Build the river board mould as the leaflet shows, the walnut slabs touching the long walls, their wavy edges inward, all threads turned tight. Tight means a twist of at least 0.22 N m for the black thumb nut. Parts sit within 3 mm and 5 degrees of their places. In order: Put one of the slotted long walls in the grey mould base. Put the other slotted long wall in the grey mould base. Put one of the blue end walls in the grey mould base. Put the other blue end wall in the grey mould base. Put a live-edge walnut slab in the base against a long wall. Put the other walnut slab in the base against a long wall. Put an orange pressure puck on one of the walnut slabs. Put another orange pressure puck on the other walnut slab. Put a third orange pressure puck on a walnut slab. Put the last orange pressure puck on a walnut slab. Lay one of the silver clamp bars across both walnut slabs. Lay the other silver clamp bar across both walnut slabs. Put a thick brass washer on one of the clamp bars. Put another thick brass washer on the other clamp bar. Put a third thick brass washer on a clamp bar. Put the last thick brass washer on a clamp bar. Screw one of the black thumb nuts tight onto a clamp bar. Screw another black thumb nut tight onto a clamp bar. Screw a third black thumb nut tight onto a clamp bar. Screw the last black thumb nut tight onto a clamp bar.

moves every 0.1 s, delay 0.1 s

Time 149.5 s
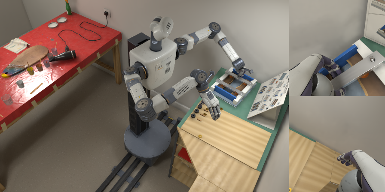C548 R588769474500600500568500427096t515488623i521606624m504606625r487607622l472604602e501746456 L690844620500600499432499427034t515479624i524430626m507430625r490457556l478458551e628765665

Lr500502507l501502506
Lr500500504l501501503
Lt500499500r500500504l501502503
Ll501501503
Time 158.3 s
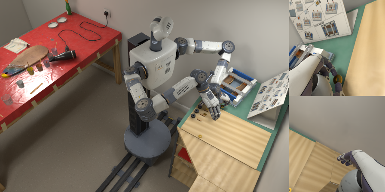C548 R588769474500600500568500427096t515488623i521606624m504606625r487607622l472604602e501746456 L643855552500600500401500483009t518470607i518437608m506456563r490458557l478458551e645773619

L513477510500501500500
L526472521500502500500e496481535
L539473531500502500500
L547478538500503500500
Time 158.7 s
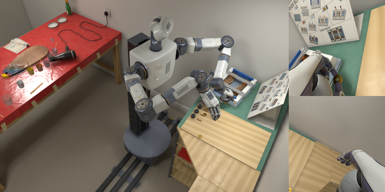C548 R588769474500600500568500427096t515488623i521606624m504606625r487607622l472604602e501746455 L651845558500600500401500485009t518470606i518437608m506455563r490458556l478458551e644769627

L551485541500503500500
L554489542500503500500
L553491541500503500500
L552492540500503500500
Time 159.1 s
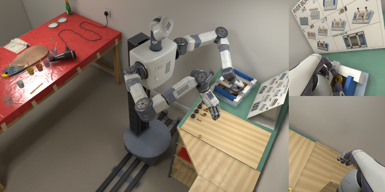C548 R589769474500600500568500427096t515488623i521606624m504606625r487607622l472604602e501746455 L672839575500600500401500489009t518470606i518437608m506455563r490458556l478458551e638765649

L553493541500503499500
L553493541500503499500
L551497541500503499500
L549501539500503500500
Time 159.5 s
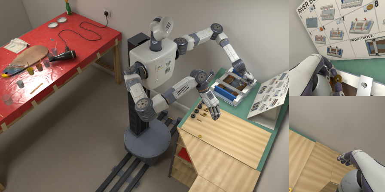C548 R588769474500600500568500427096t515488623i521606624m504606625r487607622l472604602e500746455 L694836592500600500400500494009t518470606i518437608m506455563r490458556l478458551e631765661

L540508531500503500500
L526513520
L512514509
L504507503
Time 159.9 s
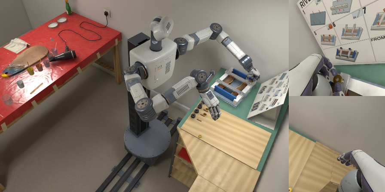C548 R589769474500600500568500427096t515488623i521606624m504606625r487607622l472604602e501746455 L708840604499600500400499497009t518470606i518437608m506455563r490458556l478458551e630765662

hold
L500500500500500499500
hold
hold
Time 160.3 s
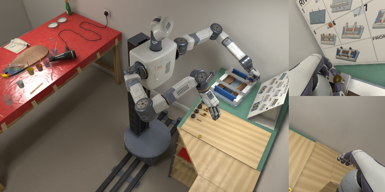C548 R588769474500600500568500427096t515488623i521606624m504606625r487607622l472604602e501746456 L708841604500600500400500497009t518470606i518437608m506455563r490458556l478458551e630766662

L499506499t498496498r500499500
L499511499
L499514499
L500512499
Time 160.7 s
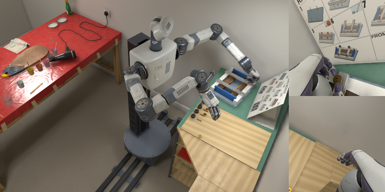C548 R588769474500600500568500427096t515488623i521606624m504606625r487607622l472604602e501746456 L708844604500600500400500497009t516470607i518437608m506455563r490457556l478458551e631766661

L500508500
hold
hold
hold
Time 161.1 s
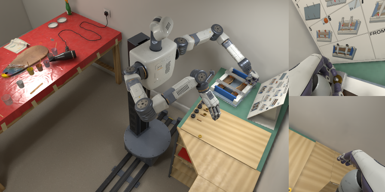C548 R588769474500600500568500427096t515488623i521606624m504606625r487607622l472604602e501746455 L708846603500600500400500497009t516470606i518437608m506455563r490457556l478458551e631766660

Lt500497498i501506497
Lt500499499i500502499
L500500500t500501500i500499500
Lt500504500i500497500
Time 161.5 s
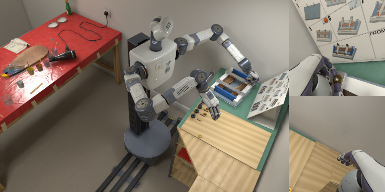C548 R588769474500600500568500427096t515488623i521606624m504606625r487607622l472604602e501746456 L708846604500600500400500497009t516470606i518437608m506455563r490457556l478458551e631766660

Lt499506502i499495500
Lt500507501i499491499m500501505r500502503l500502504
Lt501504500i499491499m500500506r500501503l500501503
Lt501502499i499495499m500500506r500502506l501502506
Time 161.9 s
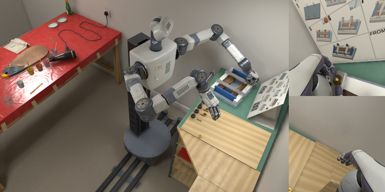C548 R588769474500600500568500427096t515488623i521606624m504606625r487607622l472604602e501746456 L708846603500600500400500497019t515477607i517429608m506456566r490458558l478459553e631766660

Li500500501m500500506r500500504l500501503
Li500502501m500501505r500500504l500500503
Li500502500r500500502l500500502
L500498500r500500502
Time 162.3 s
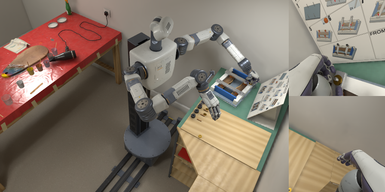C548 R588769474500600500568500427096t515488623i521606624m504606625r487607622l472604602e501746456 L708846603500600500400500497021t516478606i517428608m506456573r490459563l478460557e631766660

L500496500m500500501r500500502l500500501
L497488498l500500501
L492481493499501500500r500501501
L479479479499502500500r500501501
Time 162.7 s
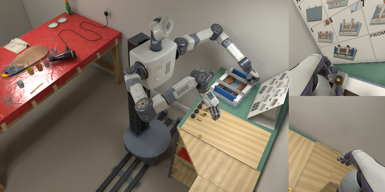C548 R589769474500600500568500427096t515488623i521606624m504606625r487607622l472604602e501746456 L707843603500600500400500497020t516478606i517428608m506456574r490459565l478460559e631766661

L466482466500504500500
L457490457501505500500
L453498453500505500500
L450505451500505501500
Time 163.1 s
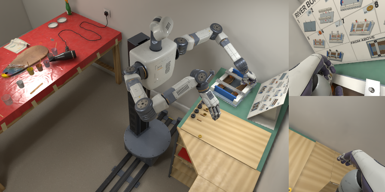C548 R588769474500600500568500427096t515488623i521606624m504606625r487607622l472604602e501746456 L693837589501600500400501503020t516478606i517428608m506456574r490460566l478460559e630765662

L451507452500504501500e516501475
L451507452500505500500
L452506452500505500500
L450508452500505501500
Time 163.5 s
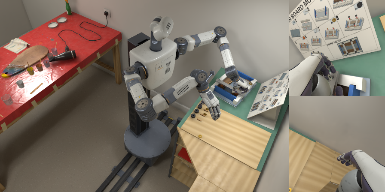C548 R589769474500600500568500427096t515488623i521606624m504606625r487607622l472604602e501746456 L673839569501600500400501509020t516478606i517428608m506456574r490460566l478460559e636766652

L451508451500505501500e517507453
L451508452500505500500e515507447
L451507452500505500500e512509443
L450507452500505501500e509509442
